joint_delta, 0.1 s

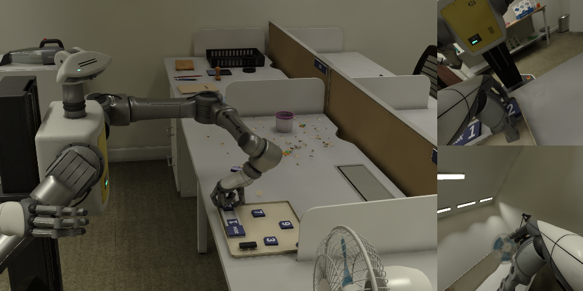R joints -43 29 106 118 -67 64 -137, 110 -596 355, 95 26 -18, 31 -90 31, 104, tips 9 -10 133, 25 112 135, 7 113 135, -11 113 131. L joints 86 26 -75 88 125 -100 -95, 515 6 19, -2 14 -99, 100 4 -1, 20, tips 16 -28 123, 17 -79 123, 7 -48 72, -11 -45 64. Torso joints 527. Base. Camera 266 -1634 920, 12 92 -38, 99 -13 1

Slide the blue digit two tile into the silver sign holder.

Rt500500500i500500500r500500500 L496516508523494515497501t499502500i500503500m500500506r500501506 B500500500
